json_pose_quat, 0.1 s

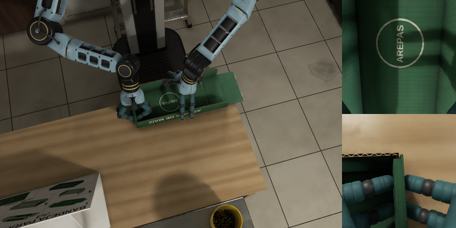R 562 -167 22, 55 -10 -83, -7 -99 8, 6, tips 19 -11 106, 19 10 106, -19 10 105, -19 -11 105. L 522 14 45, 0 -25 -97, -100 2 -1, 112, tips 18 94 113, 19 -94 113, -19 -94 113, -19 94 113. Base. Camera 997 -146 1165, -34 9 -93, 26 96 0
{"right": {"position": [0.562, -0.167, 0.022], "rotation": [0.048, 0.956, -0.020, 0.288], "gripper": 0.006, "thumb": [0.019, -0.011, 0.106], "index": [0.019, 0.010, 0.106], "middle": [-0.019, 0.010, 0.105], "ring": [-0.019, -0.011, 0.105]}, "left": {"position": [0.522, 0.014, 0.045], "rotation": [0.088, 0.695, -0.707, 0.092], "gripper": 0.112, "thumb": [0.018, 0.094, 0.113], "index": [0.019, -0.094, 0.113], "middle": [-0.019, -0.094, 0.113], "ring": [-0.019, 0.094, 0.113]}, "base": [0.000, 0.000, 0.000]}

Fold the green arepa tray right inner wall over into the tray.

{"right": {"position": [0.563, -0.164, 0.022], "rotation": [0.016, 0.944, -0.013, 0.329], "gripper": 0.000, "thumb": [0.019, -0.004, 0.101], "index": [0.019, 0.003, 0.102], "middle": [-0.019, 0.004, 0.103], "ring": [-0.019, -0.006, 0.105]}, "left": {"position": [0.521, 0.013, 0.040], "rotation": [0.093, 0.694, -0.708, 0.093], "middle": [-0.019, -0.088, 0.118], "ring": [-0.019, 0.090, 0.117]}}
